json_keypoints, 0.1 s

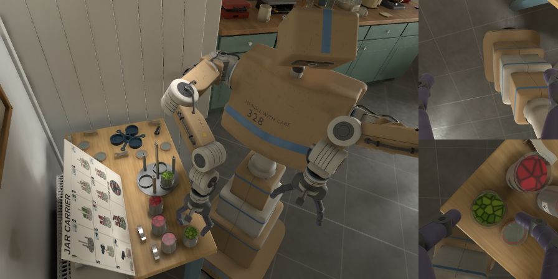R 459 -57 103, 20 4 -98, 17 -99 0, 64, tips 0 -41 146, 0 40 147. L 295 197 273, 0 0 -100, -1 -100 0, 126, tips 0 75 146, 0 -74 147. Base. Camera 835 168 955, -63 -35 -70, -57 82 10
{"right": {"points": [434.3, -61.5, 220.0, 451.3, -15.6, 102.7, 465.8, -98.5, 102.5], "thumb": [0.0, -40.6, 145.8], "index": [0.0, 40.2, 146.6]}, "left": {"points": [294.8, 197.0, 393.0, 294.5, 124.0, 272.9, 295.2, 270.1, 273.1], "thumb": [0.0, 74.6, 146.0], "index": [0.0, -74.1, 146.5]}, "base": [0.0, 0.0, 0.000]}

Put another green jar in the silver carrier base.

{"right": {"points": [434.4, -62.2, 205.7, 451.4, -16.0, 88.3, 465.9, -99.6, 88.2], "index": [0.0, 40.3, 146.6]}, "base": [0.0, 0.1, 0.000]}
